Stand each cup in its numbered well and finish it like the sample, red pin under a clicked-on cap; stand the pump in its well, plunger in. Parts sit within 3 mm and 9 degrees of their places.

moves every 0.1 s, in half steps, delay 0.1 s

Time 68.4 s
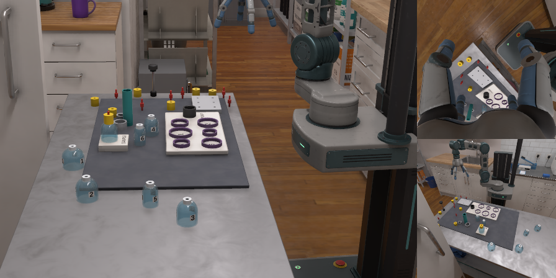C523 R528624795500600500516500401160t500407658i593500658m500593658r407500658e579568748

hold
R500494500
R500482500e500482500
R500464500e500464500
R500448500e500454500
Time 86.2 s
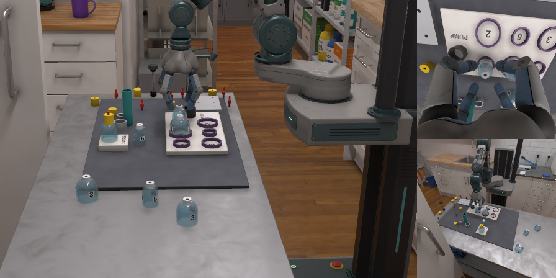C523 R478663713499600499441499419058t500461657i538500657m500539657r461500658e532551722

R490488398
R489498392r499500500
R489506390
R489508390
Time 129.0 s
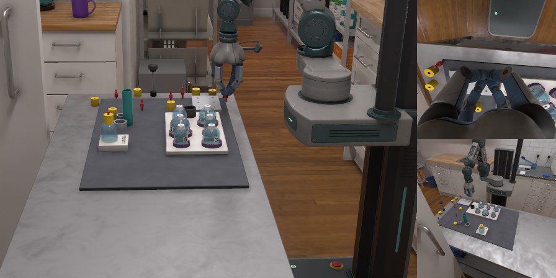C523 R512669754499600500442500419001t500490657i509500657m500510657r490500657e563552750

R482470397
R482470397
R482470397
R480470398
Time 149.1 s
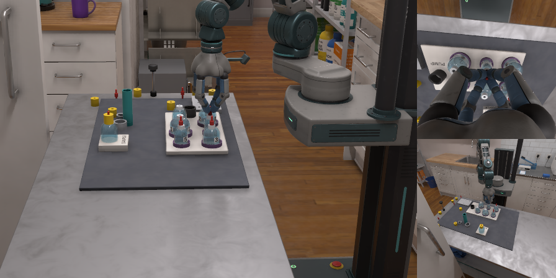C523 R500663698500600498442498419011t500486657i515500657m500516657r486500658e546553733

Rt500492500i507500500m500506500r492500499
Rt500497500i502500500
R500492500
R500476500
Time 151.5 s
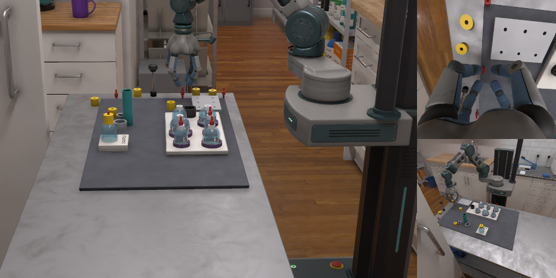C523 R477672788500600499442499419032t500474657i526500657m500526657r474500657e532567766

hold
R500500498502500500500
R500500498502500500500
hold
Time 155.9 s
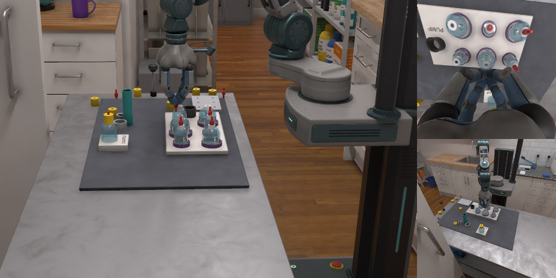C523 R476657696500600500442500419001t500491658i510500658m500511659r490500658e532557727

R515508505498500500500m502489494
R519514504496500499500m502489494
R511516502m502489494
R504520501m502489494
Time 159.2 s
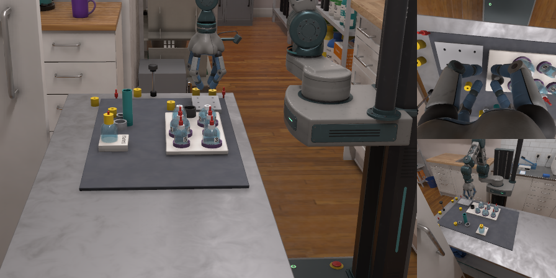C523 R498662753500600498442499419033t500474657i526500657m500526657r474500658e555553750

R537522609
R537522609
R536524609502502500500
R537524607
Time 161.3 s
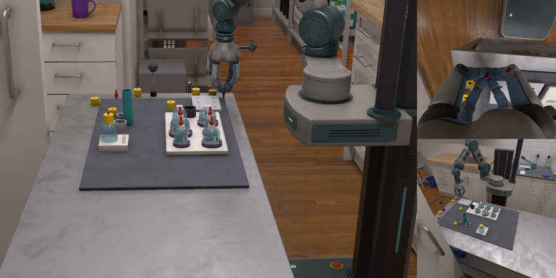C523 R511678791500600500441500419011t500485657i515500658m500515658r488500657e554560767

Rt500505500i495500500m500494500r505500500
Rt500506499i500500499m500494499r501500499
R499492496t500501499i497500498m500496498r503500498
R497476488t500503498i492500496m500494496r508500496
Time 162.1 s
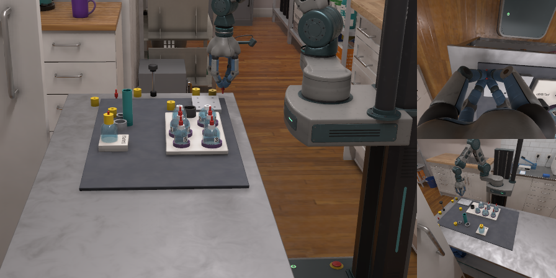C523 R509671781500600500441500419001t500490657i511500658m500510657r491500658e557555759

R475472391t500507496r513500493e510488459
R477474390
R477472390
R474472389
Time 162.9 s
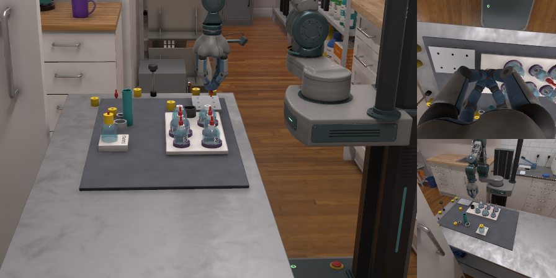C523 R499659735500600500441500419001t500490657i511500658m500510657r491500658e556551745

R479482410
R486496435
R490504463
R497504484
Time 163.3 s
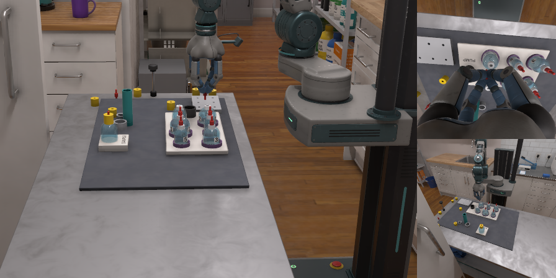C523 R496657718500600500441500419001t500490657i511500658m500510657r491500658e551552740

hold
hold
hold
hold
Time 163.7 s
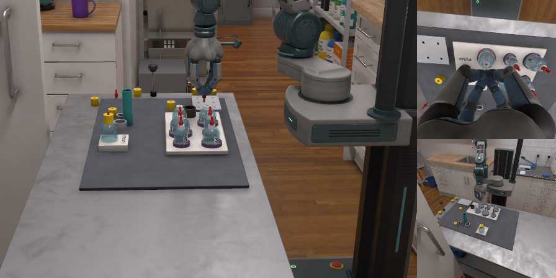C523 R496657717500600500441500419001t500490657i511500658m500510657r491500658e551552740

Ri486499493r513499493
R505502503
R515508505498500500500
R519512504i486499492m501490494r513499492
R513516501i486499492m501490494r513499492
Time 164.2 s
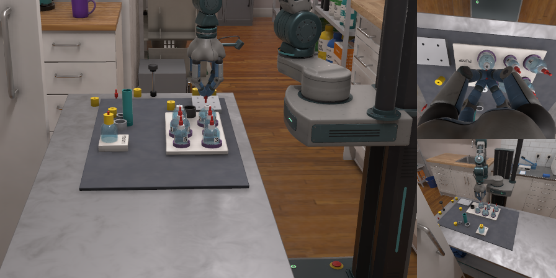C523 R498658718500600499441499419001t500490657i511500658m500510657r491500658e553551741

R504518499i486499492m501490494r513499492
R500522500i486499492m501490495r513499493
R500518500i486499492m501490495r513499493
Ri486499492m501490495r513499493
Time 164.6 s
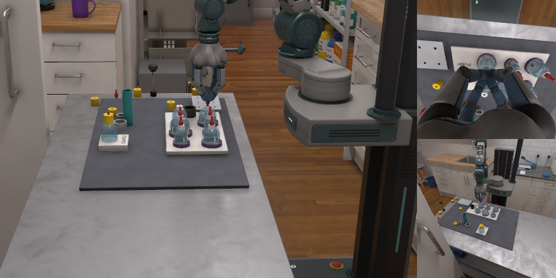C523 R498663718500600499441499419001t500490657i510500658m500510657r491500658e551552740

R500502500i486499492m501489495r514499493
Ri486499492m501489495r514499493
Ri486499492m501490494r514498492
Ri486498492m501490494r514498492
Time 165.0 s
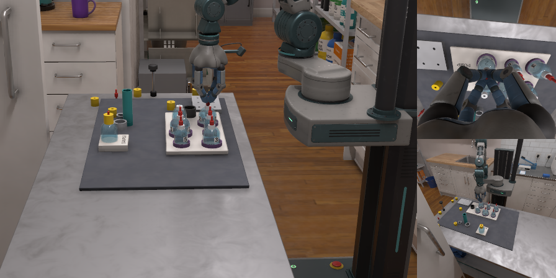C523 R498663718500600499441499419001t500490657i511500658m500510658r491500658e550552740

Rt500505497i489499494m501492495r510499494
Rt500502499i496500498m500497499r503500498
R500502500t500499500i501500500m500501500r499500500
Rt500497500i503500500m500503500r497500500
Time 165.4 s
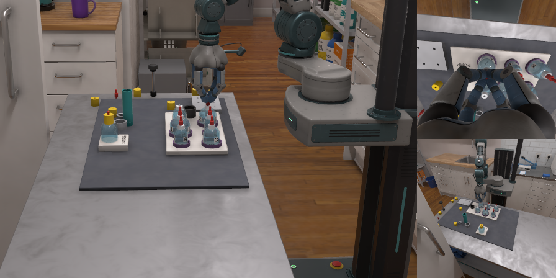C523 R498663718500600499441499419003t500489657i512500658m500511658r490500658e550552740

Rt500495500i505500500m500505500r495500500
Rt500488500i511500499m500512499r487500499
Rt500492501i509500500m500509500r490500500
Ri505500500
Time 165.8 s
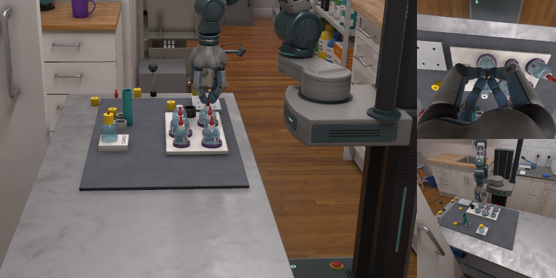C523 R499663718500600499441499419022t500479657i520500657m500520657r480500658e550552740

Rr498500500
R498490500
R497472503
R485460515
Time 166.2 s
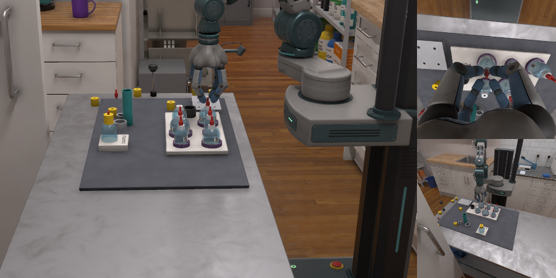C523 R498661718500600499441499419024t500479658i521500658m500522658r478500658e552552740

R462460535
R439472552t500495500i505500500m500504500r496500500
R426490565
R421504572502500502500i504500500e447522511
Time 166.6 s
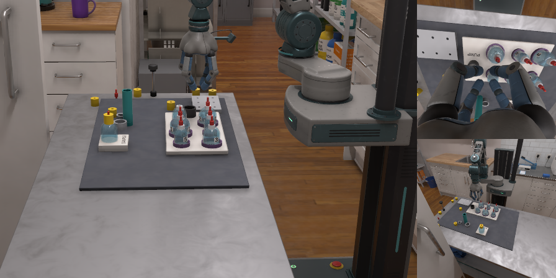C523 R487655728500600498441499419030t500475658i524500658m500524658r476500658e548552742

R418514575503500503500t500499500m500502500r498500500
R418520575
R417522573503500505500
R419524570
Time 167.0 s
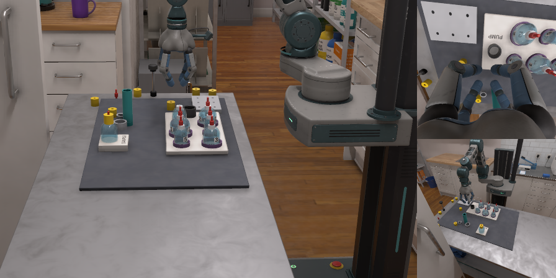C523 R470658744499600500442499419033t500474658i526500658m500526658r474500658e534558745

R419524572503500505500
R419524572
R417524573503500503500
R417524573503500505500
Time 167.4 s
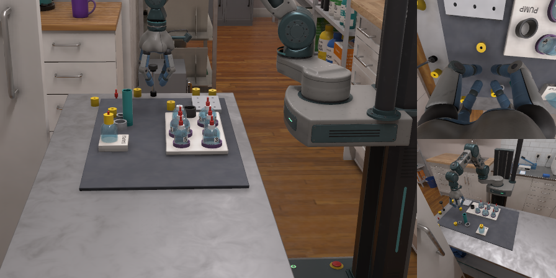C523 R453663759497600501442499419033t500474658i526500658m500526658r474500658e520567750

R419526570
R419524570503502505500
R417524571
R417524571503500503500
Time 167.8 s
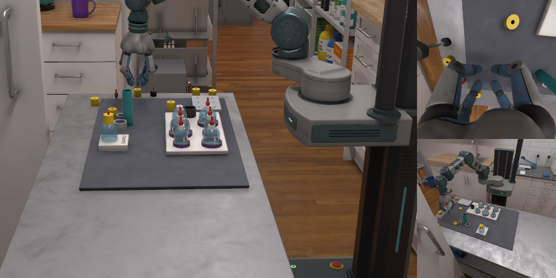C523 R436668774495600502441499419033t500474658i526500658m500526658r474500658e505579756

R419524570503500503500
R431526560
R450528541503500503500
R468522523
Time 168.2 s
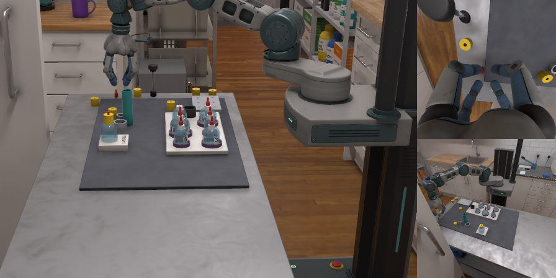C523 R422673787494600502442499419033t500474658i526500658m500526658r474500658e493598759

R486510509
hold
hold
R498516498t500506500i494500500m500495500r506500500
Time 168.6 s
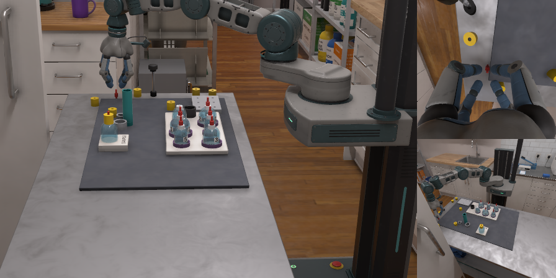C523 R421674788493600503442499419033t500474658i526500658m500526658r474500658e491601759

R497530497
R500534498t500506500m500495500
R500526500t500506500i494500500m500494500r506500500
R502514500t500506500i494500500m500495500r506500500
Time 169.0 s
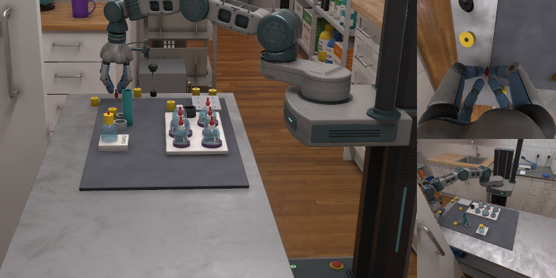C523 R421680788493600503442499419020t500481658i520500658m500520658r480500658e491603759

Rt500506500i494500500m500494500r506500500
Rt500506500i494500500m500494500r506500500
R500500500t500506500i494500500m500494500r506500500
Rt500506500i494500500m500494500r506500500
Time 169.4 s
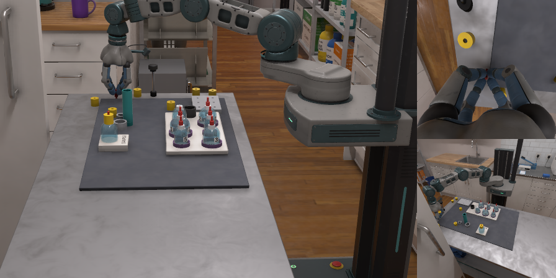C523 R421681787493600503442499419006t500488658i513500658m500514658r487500658e491603759

Rt500506499i494500499m500494499r506500499
Rt500503499i497500499m500498499r503500499
R502492498t500505497i493500496m500493496r507500496
R505476493t500508495i489500493m500488493r511500493
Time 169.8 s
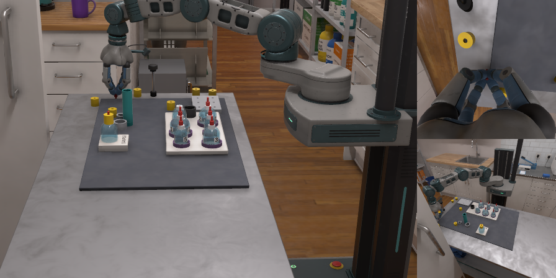C523 R421681787493600503442499419003t500491659i511500659m500512659r489500659e491603759

R517464476t500509494i486500492m500486492r513500492e522456499
R537464453i487500493e541428493
R553468433
R559470422t500508496
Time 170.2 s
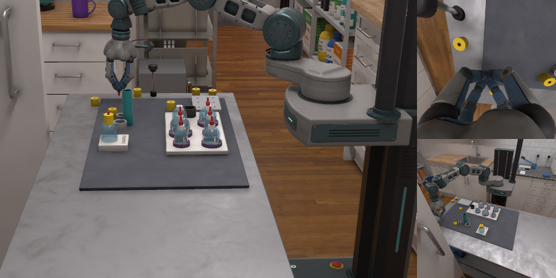C523 R427674779493600504442499419001t500492657i510500658m500511658r490500657e498589757

R562474415
R562476417
R562476417
R562474417
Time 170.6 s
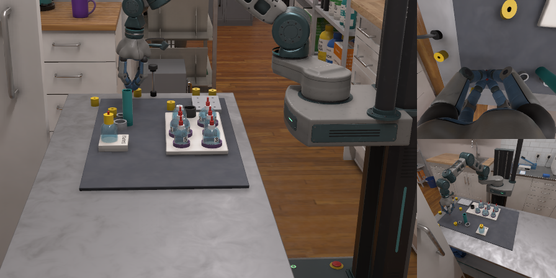C523 R440668761492600504442499419001t500491657i510500658m500511658r490500657e510574750

R562474415
R562476415
R562476415
R562476417
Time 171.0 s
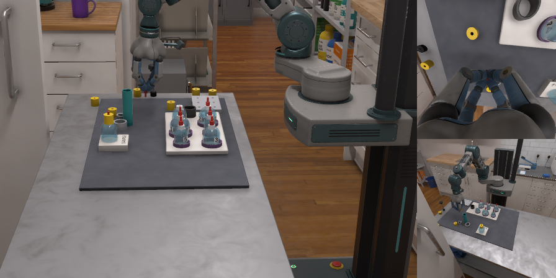C523 R453663744492600504442498419001t500491657i510500658m500511658r490500657e522564743

R562474417
R562476417e550476477
R560476418e549480479
R557476422
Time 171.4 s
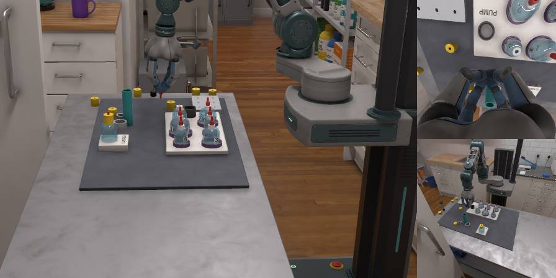C523 R467658727493600504441499419001t500491657i510500658m500511658r490500657e533558738

R547484433
R533498452
R519506473
hold
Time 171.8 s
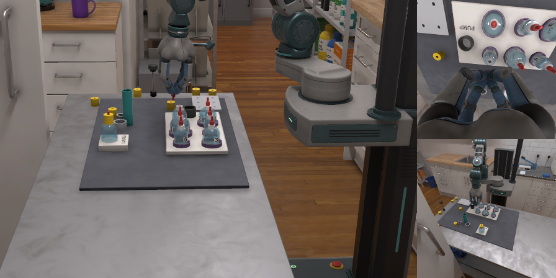C523 R474657716493600503441499419001t500491657i510500658m500511658r490500657e538556735

hold
R500500500i487501493r511501494
hold
hold
R509504502495500495500
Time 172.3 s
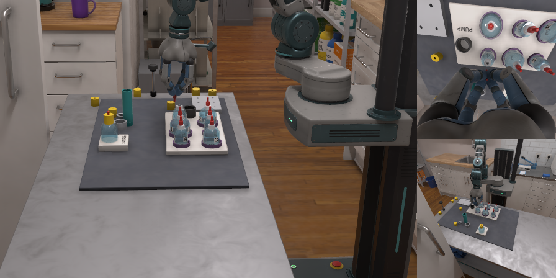C523 R475657716493600503442499419001t500491657i510500658m500511658r490500657e538556735

R517510504490500492500
R515514505490500492500
R511518504494500493500
R504524501497500497500
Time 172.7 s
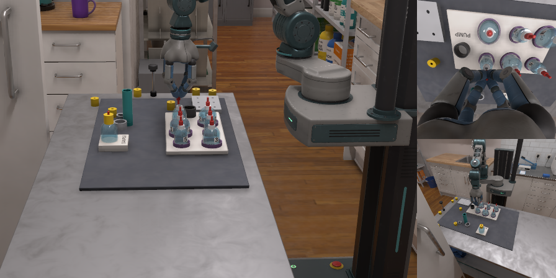C523 R478660716499600498442497419001t500491657i510500658m500511658r490500657e537556737

R500526500
R500516500
hold
hold
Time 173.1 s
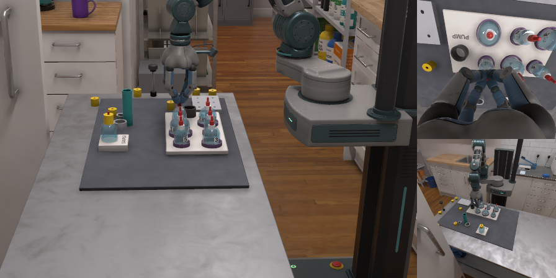C523 R478663716499600497441497419001t500491657i510500658m500511658r490500657e535557736

hold
Rt500504498i494501496m500493496r506501497
R500502500t500500499i500500501m500501500r501500500
Rt500498500i502500500m500502500r498500500
Rt500496500i504500500m500504500r496500500
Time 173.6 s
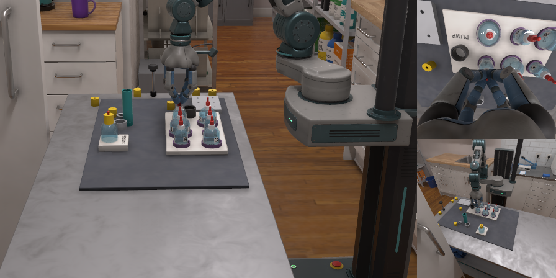C523 R478664716499600497441497419003t500490657i511500658m500513658r489500658e535557736

Rt500489500i510500499m500510499r489500499
Rt500489500i511500499m500511499r488500499
Ri507500500m500506500r492500500
Rt500497500i503500500r497500500
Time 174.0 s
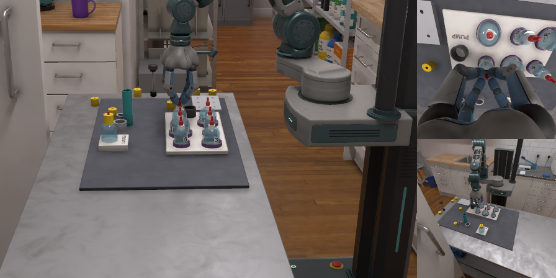C523 R478664716499600497441497419023t500480657i520500657m500522657r479500657e535557736

R500492500
R500478500m500499500
R498474509
R494484522
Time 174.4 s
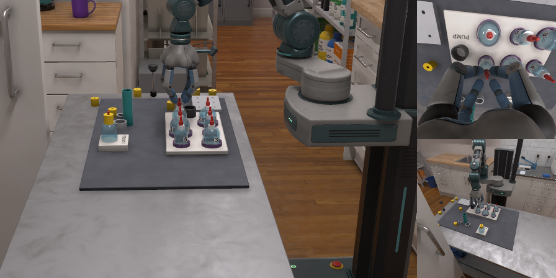C523 R478662716499600497441497419025t500478657i521500657m500522657r478500657e536557737

R491500543
R487518564
R484528579502500500500t500488500i512500500m500512500r489500500
R482532588
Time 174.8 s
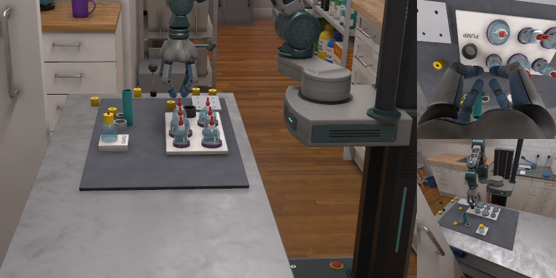C523 R476662727499600497442497419025t500478657i522500657m500522657r478500657e535558741

R481534592502500500500r490500500
R482534596504500499500e477526536
R481534592
R482532588
